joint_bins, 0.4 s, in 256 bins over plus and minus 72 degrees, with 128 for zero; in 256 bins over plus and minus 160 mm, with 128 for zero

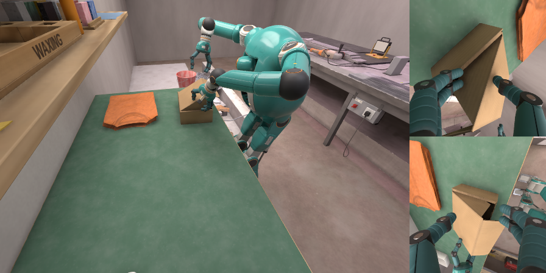R joints 85 73 -51 136 -91 83 73, 379 -140 210, 27 21 -94, -94 -15 -31, 77, tips 0 -47 145, 12 46 147, -12 46 147. L joints 76 78 -69 123 -88 41 16, 437 120 119, 22 -59 -78, 66 -50 56, 52, tips 0 35 146, 12 -34 147, -12 -34 147. Torso joints 466. Base. Camera 620 976 585, -19 -76 -62, -97 23 1

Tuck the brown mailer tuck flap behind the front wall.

150 91 115 109 133 151 166 161 128 128 128 128 128 128 128 128 128 128 128 128 128 128 128 128 99 128 128 128 128 128 128 128 128 128 128 128 128 128
